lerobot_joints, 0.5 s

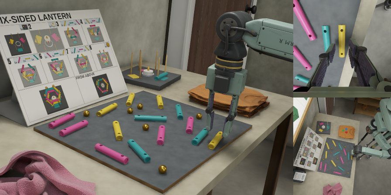R joints -113 97 79 127 78 95 81, 474 284 59, 0 0 -100, -100 9 0, 32. Torso joints 602. Base. Camera 365 1150 415, 31 -89 -33, -93 -36 8
{"j1.pos": -113.1, "j2.pos": 96.6, "j3.pos": 79.1, "j4.pos": 126.6, "j5.pos": 78.0, "j6.pos": 94.6, "j7.pos": 80.8, "grip.pos": 27, "t1.pos": 601.9, "forward.pos": 0.0, "left.pos": 0.0, "turn_left.pos": 0.0}

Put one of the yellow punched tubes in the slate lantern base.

{"j1.pos": -112.9, "j2.pos": 95.9, "j3.pos": 80.9, "j4.pos": 127.4, "j5.pos": 79.8, "j6.pos": 93.6, "j7.pos": 80.0, "grip.pos": 27, "t1.pos": 601.8, "forward.pos": 0.0, "left.pos": 0.2, "turn_left.pos": 0.0}
